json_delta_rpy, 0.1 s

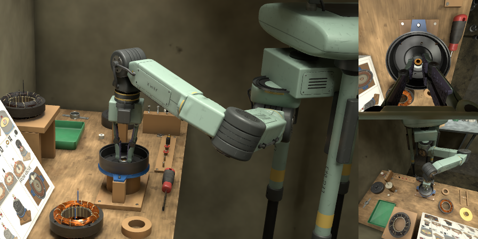R 623 -51 115, 1 0 -100, -92 39 -1, 18. Base. Camera 994 1333 768, -33 -87 -36, -94 33 6

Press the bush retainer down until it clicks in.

{"arm": {"position": {"x": 0.0, "y": 0.1, "z": 9.5}, "rotation": {"roll": 0.1, "pitch": -0.1, "yaw": 0.0}, "grip": 0.45}}
